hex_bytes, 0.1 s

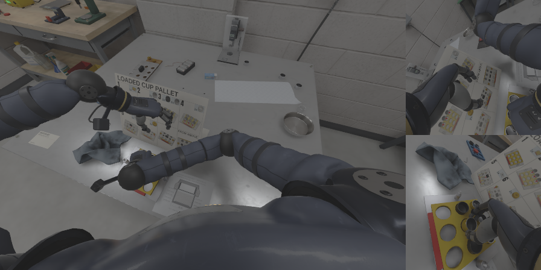R -256 570 179, -6 100 -3, -38 0 93, 32, tips 15 22 124, 24 68 125, 7 69 125, -10 43 56, -22 42 51. L -165 408 277, 0 100 0, -95 0 -30, 54, tips 15 -12 125, 24 -81 126, 6 -82 126, -10 -40 66, -21 -39 60. Base. Camera 1356, 0 86 51, 100 0 0

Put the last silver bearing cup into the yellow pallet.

81380681C7F57A27FFD2C8008008008008008008008008008008008008008008008008008008008008006EE800800800800800800800800800800800800800800800800800800
